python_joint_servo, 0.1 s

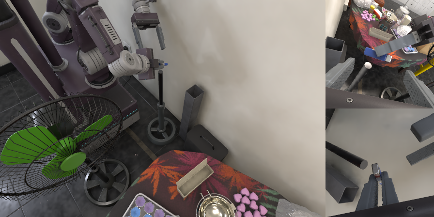R joints 88 0 134 53 72 109, 265 -371 278, 75 21 -63, 41 60 69, 10. L joints -41 31 87 67 61 -88, 287 -291 308, -32 -78 -53, -94 20 28, 96. Torso joints 221. Camera -121 -847 869, 35 42 -84, 76 -65 0
right.servo_j([1.531, -0.001, 2.339, 0.919, 1.256, 1.910])
right.gripper.move(0.010)
left.servo_j([-0.719, 0.546, 1.516, 1.174, 1.059, -1.533])
left.gripper.move(0.096)
torso.move(0.221)

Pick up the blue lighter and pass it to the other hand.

right.servo_j([1.534, 0.003, 2.330, 0.904, 1.336, 1.885])
right.gripper.move(0.000)
left.servo_j([-0.728, 0.545, 1.504, 1.172, 1.052, -1.551])
